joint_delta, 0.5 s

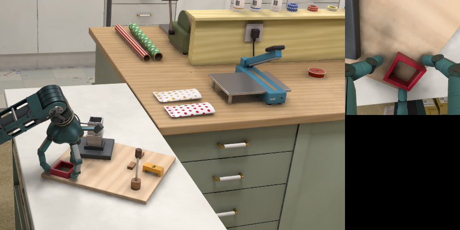R joints -7 6 115 34 -96 133, 417 100 30, 0 0 -100, -42 -91 0, 77, tips 0 -47 152, 41 24 152, -41 24 153. Torso joints 718. Base. Camera 524 -1317 877, 12 90 -43, 99 -9 9

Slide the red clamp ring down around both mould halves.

R500500500500500500467t500517498i482490496m519490496
